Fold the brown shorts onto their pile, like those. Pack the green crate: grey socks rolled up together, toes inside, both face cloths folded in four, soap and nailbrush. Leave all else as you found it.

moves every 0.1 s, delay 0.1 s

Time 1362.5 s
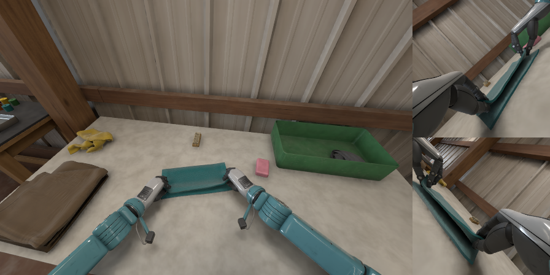C542 R524639339471580552461440570000t515538625i522552626m504550625e598609245 L466639331523580556469560427000t515462626i521450625m505450626e407609227 E495542

hold
R500500500 L499501500
hold
hold
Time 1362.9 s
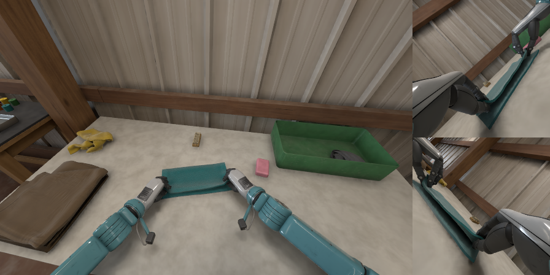C542 R524640339471580552461440570000t515538625i522552626m504550625e598610245 L466640331524579556469561427000t515462626i521450625m505450626e407609227 E495542

R500499501 L500499501
R499498502t501513496i499491497m500498499 L501498502t501485495i499508497m500504498
R499498502t501504498i499499499m500504500 L501498502t501493497i500499500m499498499
R499498502t500503499i499501499m500503500 L501498502t501495498
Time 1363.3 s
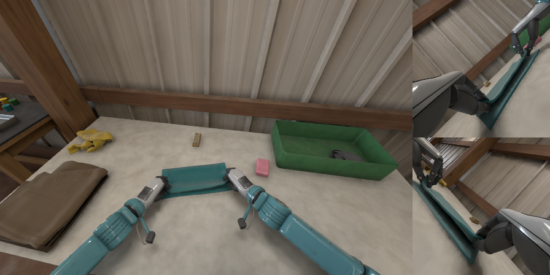C542 R524639340471580552461440570000t515537625i522551626m504551625e598609246 L467639332524579556469561427000t514463626i521450625m504450626e407609227 E495542

R499498502t500497499i500511500m500509500 L501498503t501501498i500491500m500492499
R498498502t501502499i500507500m500503501 L501497503t501496498i500495500m500497500
R498498502t501496499i500513499m500506501 L501498502t502502498i500488499m500493500
R498498502500499501500t500492500i500509499m500508500 L501498502t501508500i500488499m500491501
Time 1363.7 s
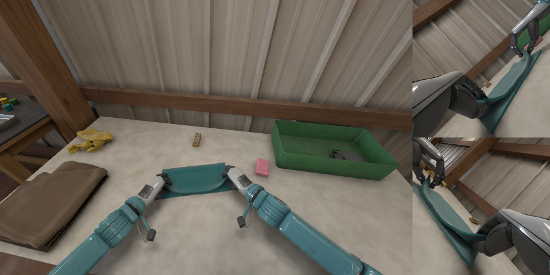C542 R523638341472580552461440570007t515536624i521559626m504558626e597609247 L467638333524579556469561427003t515462624i521443625m504444625e407609228 E495542

Rt500492500 Lt500510501i500491500m500491501
R500500501500500500500i500502500 Lm500494500
hold
Lt500501500
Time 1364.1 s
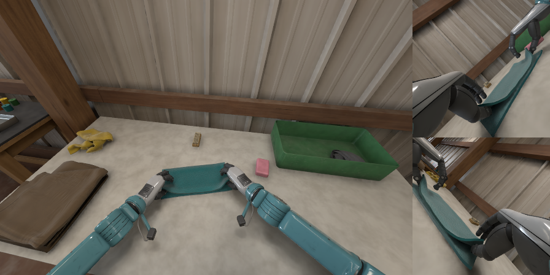C542 R523638341471580552461440570022t515529624i521566625m504565625e598609247 L467638333524579556469561427022t515471625i521434625m504435625e407609229 E495542

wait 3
R502500498t500499500i500501500m500501500 L499500498t500501500m500499500
R504500495 L497500495
R507500491 L494499490t500501500
R510499487t500497500i500502500m500503500 L492499485500500501500t500503500i500498500m500498500
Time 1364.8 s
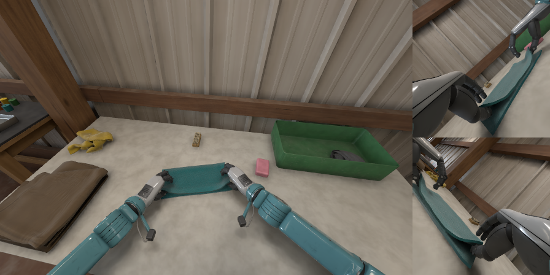C542 R524638340471580552461440570023t515528624i521566625m504566625e598609246 L467638332524580556469561427023t515472625i521434625m504434625e407609228 E495542

R512497485500499500500t500491500i500508500m500508500 L489497482499499501500t500504500i500497500m500497500
R513495486499498499500t500487500i500512500m500513500 L487494482t500503500
R513490491497495498500i500510500m500510500 L486489486498499501500
R512485497494492496500 L485485491497498501500e480485497
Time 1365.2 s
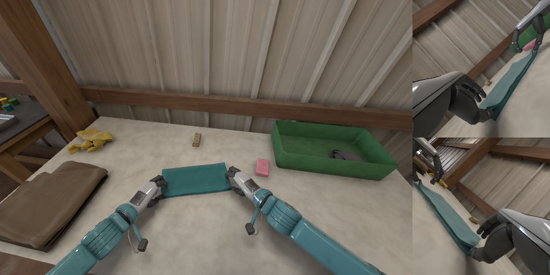C542 R529636334470581551459441570043t515518624i521576625m504576625e607604243 L461636325522580555469560426029t515476625i521431625m504431625e401605220 E495542

R512483501493491495500 L484482494496497501500
R510483501493491495500i500501500 L484481495496497501500t500502500i500497500m500498500
R505486502494490496500t500494500i500506500m500506500 L484481499497497501500t500504500i500496500m500496500
R500488505495489496500t500488500i500512500m500512500 L484481504497498501500i500496500
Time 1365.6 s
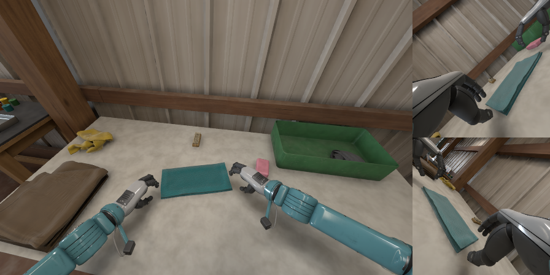C542 R534630334470587539446451568050t515514624i521579625m504579625e619589256 L455629322519584552471555422032t515477625i521430625m504430625e393599221 E495542

R496492508495489495500t500484500i500516500m500516500 L485482508497498501500
R492493509496489495500t500483500i500517500m500517500 L486482510497498501500
R490494509496489495500t501486499i500513499m500514500 L486482511497498501500
R489494509496489495500 L486481512497498501500
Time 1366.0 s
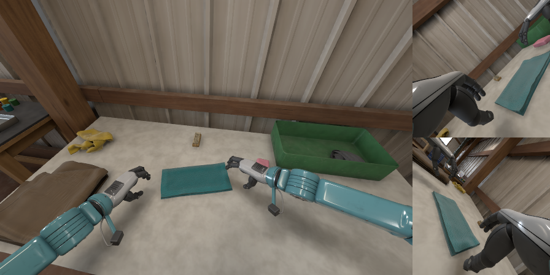C542 R531627336471591529433459562089t515495625i521600626m504599625e620578269 L448621325516586549473551418037t515479625i521427625m504427625e387592226 E495542

R489494509496489495500 L486482512497498501500
R489494509497489496500 L486482512497498501500
R489494509497489496500t500499500e489474529 L485482511497499501500
R489494509496489495500 L485482511497499501500
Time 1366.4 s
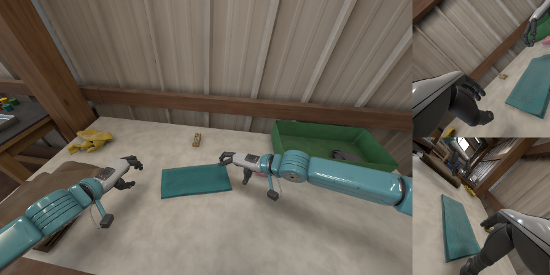C542 R527625340474594520421467552096t515490624i521600626m504604625e617568281 L442613330514588545474547416038t515479625i521427625m504427625e382586232 E495542

R489494510496489495500 L486482512497498501500
R489494509496489495500 L487482512497498501500
R490495508497490496500 L488483510497498501500
R491495506497492497500 L489486509497498501500
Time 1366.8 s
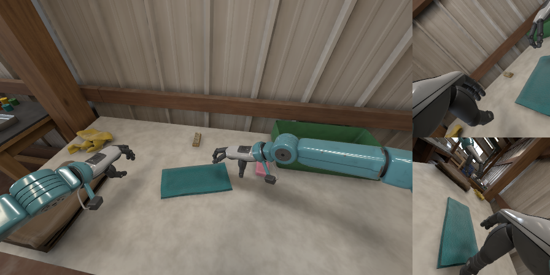C542 R523622343478597511412476540096t515489624i521600626m504604625e610561290 L436606334511590541476543413038t515479625i521427625m504427625e379580237 E495542

R493496504498494498500 L492490507
R496498502499496499500 L495494504
R498499501
L499499501
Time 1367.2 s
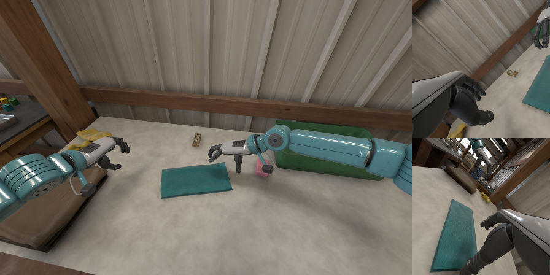C542 R520621344480598507408479533096t515489624i521600626m504604625e607562292 L433602337510591539477541412038t515479625i521427625m504427625e378578239 E495542

hold
L500500500
hold
R499501500500499499500
R496502500500497498500
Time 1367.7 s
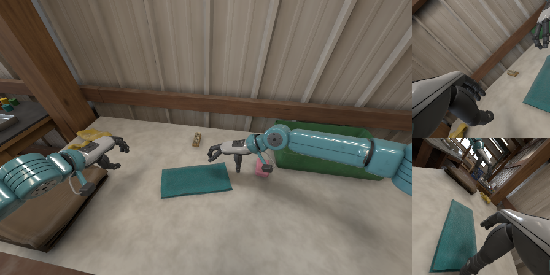C542 R520621345480598507408479533096t515489624i521600626m504604625e607562293 L433602337510591539477541412038t515479625i521427625m504427625e378578239 E495542

R492503501499495497500
R486504502499492497500
R482507503499489495500
R479509503499487494500e469502516
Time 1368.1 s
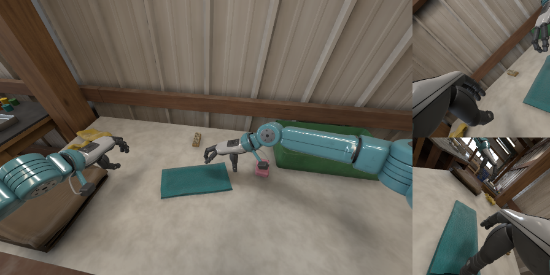C542 R515623345485599504404484523096t515489624i521600626m504604625e600563297 L433602337510591539477541412038t515479625i521427625m504427625e378578239 E495542

R477510503499486493500
R476511502499485493500
R477513502499486494500
R478516502500487495500
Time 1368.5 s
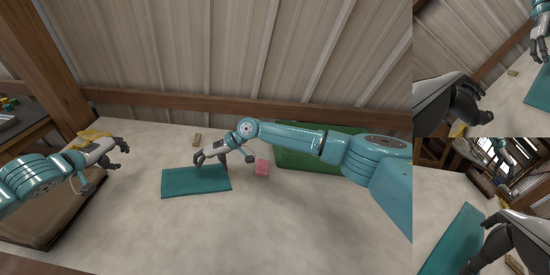C542 R506628346494600500400494502096t515489624i521600626m504604625e585565303 L433603337510591539477541412038t515479625i521427625m504427625e378578239 E495542

R481517501500489495500
R483517500500491496500
R487513500501493497500
R492509500501495498500
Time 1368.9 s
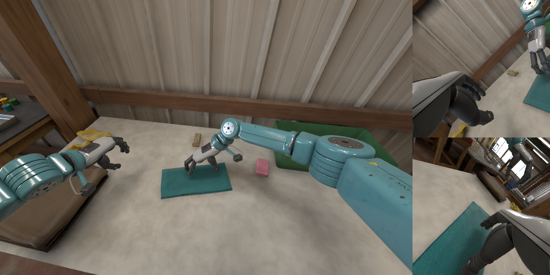C542 R499635346499600500401499488096t515489624i521600626m504604625e571568304 L433602337510591539477541412038t515479625i521427625m504427625e379578239 E495542

R496505501
R499502501500499499500
hold
hold
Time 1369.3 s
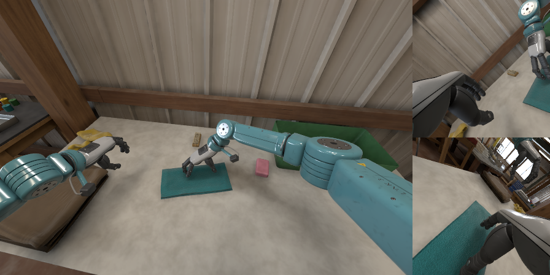C542 R498636347501600500401501486096t515489624i521600626m504604625e569569304 L433602337510591539477541412038t515479625i521427625m504427625e378578239 E495542

R500500500
hold
R498504500500500501500
R496507500500501502500
R495509499500501503500
R496508499
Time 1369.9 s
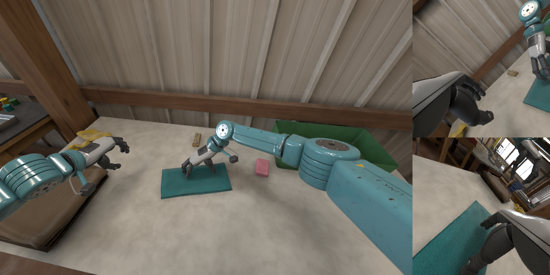C542 R497638347499600500401499486096t515489624i521600626m504604625e568571304 L433602337510591539477541412038t515479625i521427625m504427625e378578239 E495542

R497505500
R498502500500500501500
hold
hold
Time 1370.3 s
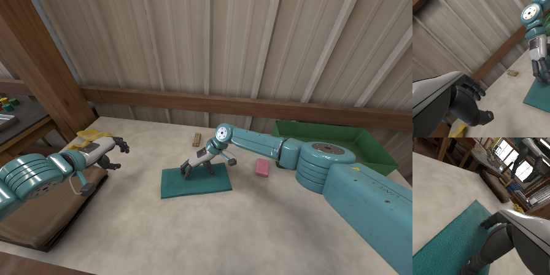C542 R496640346497600500401497486096t515489624i521600626m504604625e567572303 L433602337510591539477541412038t515479625i521427625m504427625e378578239 E495542

hold
R500501500
R500504500
R500506500
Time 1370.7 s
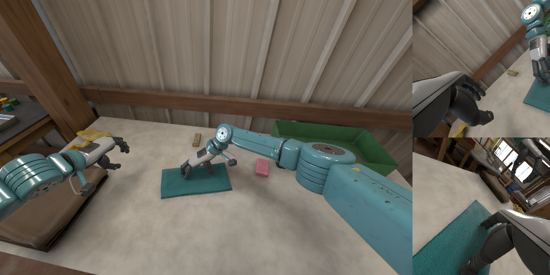C542 R496640346497600500401497487096t515489624i521600626m504604625e567572303 L433602337510591539477541412038t515479625i521427625m504427625e378578239 E495542

R500506500
R500505501
R500505500
Ri500504499
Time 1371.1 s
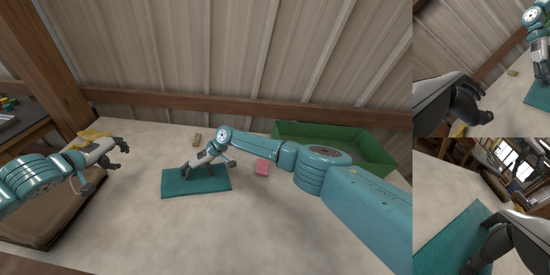C542 R496642347497600500401497487096t516489623i521600626m504604625e566573303 L433602337510591539477541412038t515479625i521427625m504427625e378578239 E495542

R501502500t499501500i500505498
R501502500t499502501i500503499
Rt499509502i500496501m500496500
R500503500t500514503i500493501m500494500
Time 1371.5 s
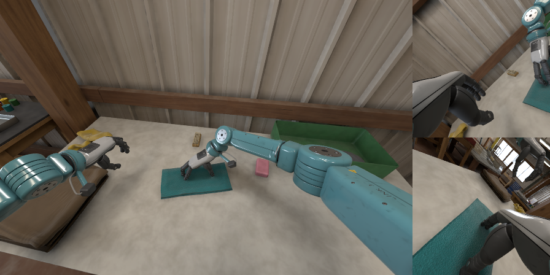C542 R496642347497600500401497487096t516490624i521600626m504604625e566573303 L433602337510591539477541412038t515479625i521427625m504427625e378578239 E495542

Rt500515503i500493501m500494500
Rt500513503i500496501m500496501
R501503500i500499500m500497500
R501503499t500508502i500499500
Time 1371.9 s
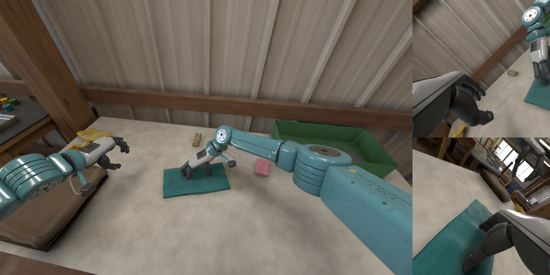C542 R496642347497600500401497487081t515500626i521593628m504598626e565573303 L433602337510591539477541412038t515479625i521427625m504427625e378578239 E495542

R501503499
Rt501507501i500498500m500499501
hold
R500502499m500499500
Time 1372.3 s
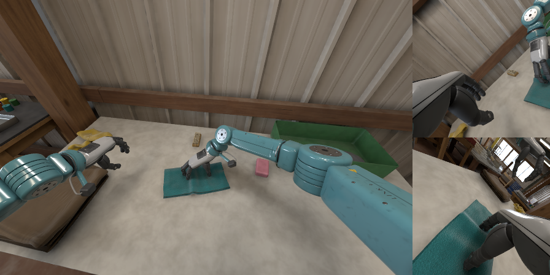C542 R496641347497600500401497487076t514503627i521592628m504596626e566573303 L433602337510591539477541412038t515479625i521427625m504427625e378578239 E495542

hold
hold
R501503500t501505500i500498500m500499500
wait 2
Ri500498500m500499500
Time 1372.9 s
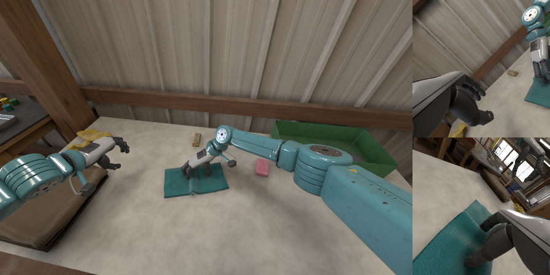C542 R496641347497600500401497487071t515506627i521590627m504594626e566573303 L433602337510591539477541412038t515479625i521427625m504427625e378578239 E495542

R500502499t500504500m500498500
hold
Rt501504500
Rt501504500i500498500m500499500
hold
Ri500498499m500498500
R501503500t501504499
Ri500498499
Rt500505499i500497500m500497500
Rt500507499i500495499m500495499
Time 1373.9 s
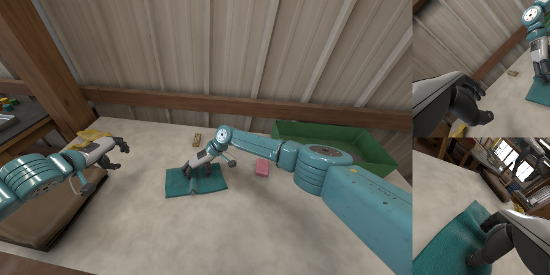C542 R496642347497600500401497487064t515510625i521587626m504591626e566573303 L433602337510591539477541412038t515479625i521427625m504427625e378578239 E495542

Rt500508499i500494499m500494499
Rt501509499i500492499m500493500
Rt501510498i500491499m500491500
Rt501510498i500491499m500491500
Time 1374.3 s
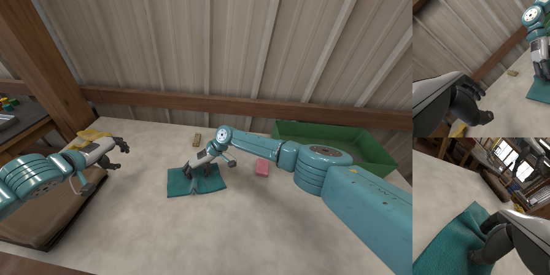C542 R496642347497600500401497487046t516519624i521578625m504582625e566573303 L433602337510591539477541412038t515479625i521427625m504427625e378578239 E495542

R500503500t500509498i500491499m500492499
Rt500508499i500492499m500493499
Rt500507499i500493499m500494499
Rt500506499m500495500
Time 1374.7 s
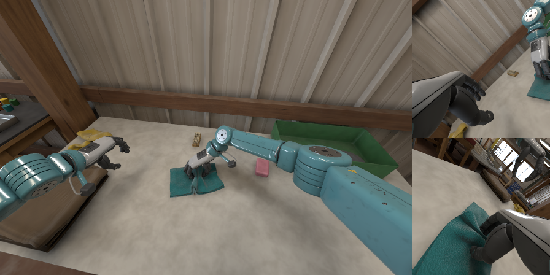C542 R496642347497600500401497487029t516528623i521569624m504573624e565573303 L433602337510591539477541412038t515479625i521427625m504427625e378578239 E495542

Rt500506499i500495499m500496500
R500503499i500495500m500496501
Rt500505500i500495500m500496500
Rt500505500i500495500
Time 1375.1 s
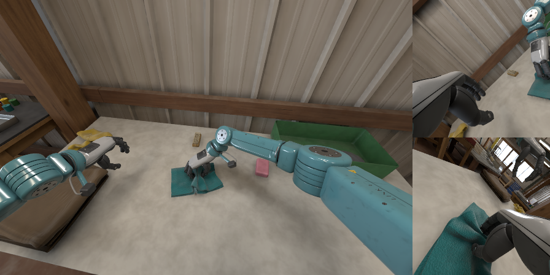C542 R496642347497600500401497487021t516532622i521566624m504569624e565573303 L433602337510591539477541412038t515479625i521427625m504427625e378578239 E495542

Rm500497500
Rt500506499i500495499m500496500
Ri500495499
Rt500506499i500494499m500496500
Rt501507498m500496499
Ri500493498m500496499
Rt501508498m500496499
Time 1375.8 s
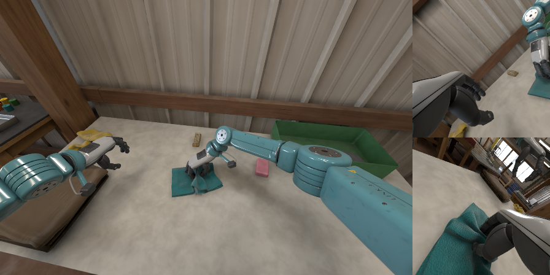C542 R495642347497600500401497487015t516534623i521563625m504564625e565573303 L433602337510591539477541412038t515479625i521427625m504427625e378578239 E495542

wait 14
Rt500506499i500494499
Rt500501500i500498500m500499500
Rt499495501i500503500m500503500
Rt499493501i500504500
Rt499493501i500504500m500503500
Rt500493501i500503501m500503501
Rt500491501i500505501m500505501
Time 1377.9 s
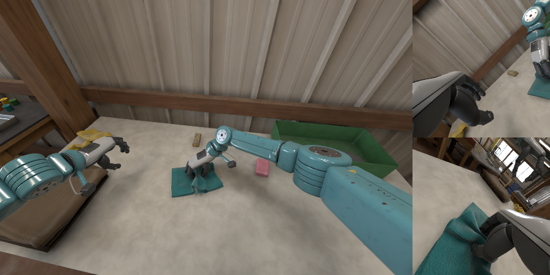C542 R495642347497600500401497487023t515529624i521567625m504567625e565573303 L433602337510591539477541412038t515479625i521427625m504427625e378578239 E495542

Rt500492501
R501502500t500490501i500506501m500506501
Ri500506500m500505500
Rt500493500m500505500
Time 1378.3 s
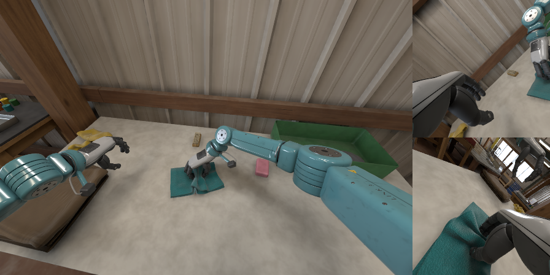C542 R495642347497600500401497487036t515521624i521572626m504572625e566573303 L433602337510591539477541412038t515479625i521427625m504427625e378578239 E495542

Rt500496500m500503500
Rt500495500i501504500m500504500
hold
Rt500494500i500505500m500505500
